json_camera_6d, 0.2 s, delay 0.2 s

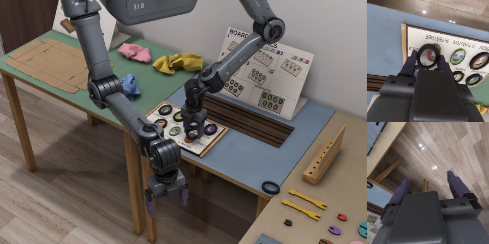R -48 247 1458, 0 77 63, -90 27 -33, 94. L 42 40 2000, 0 77 64, -82 -36 44, 53. Base. Camera 1361, 0 -77 -63
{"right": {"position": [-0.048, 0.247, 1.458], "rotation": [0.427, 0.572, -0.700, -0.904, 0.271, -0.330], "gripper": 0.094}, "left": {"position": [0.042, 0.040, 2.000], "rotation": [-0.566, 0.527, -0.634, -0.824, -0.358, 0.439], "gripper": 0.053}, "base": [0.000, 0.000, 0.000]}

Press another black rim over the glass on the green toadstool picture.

{"right": {"position": [-0.048, 0.247, 1.458], "rotation": [0.427, 0.572, -0.700, -0.904, 0.271, -0.330], "gripper": 0.094}, "left": {"position": [-0.027, 0.014, 2.049], "rotation": [-0.564, 0.528, -0.635, -0.825, -0.356, 0.438], "gripper": 0.042}, "base": [0.000, 0.000, 0.000]}
